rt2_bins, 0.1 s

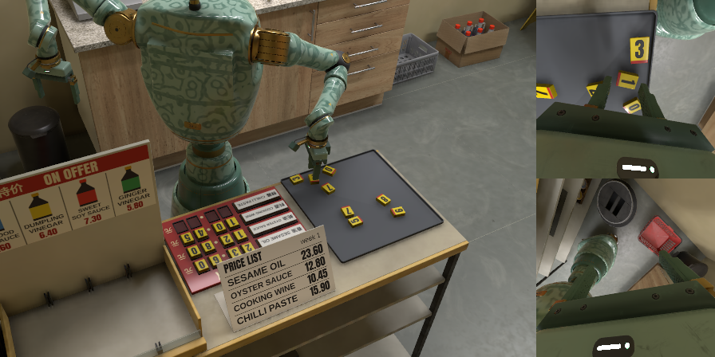R 272 -388 1100, 0 0 -100, 0 -100 0, 110. L 139 417 854, 1 0 -100, -91 -41 -1, 48. Base. Camera 1574 554 2140, -72 -15 -68, -22 97 3

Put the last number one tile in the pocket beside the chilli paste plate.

0 128 128 128 128 128 128 0 128 129 128 128 128 128 144 128 128 128
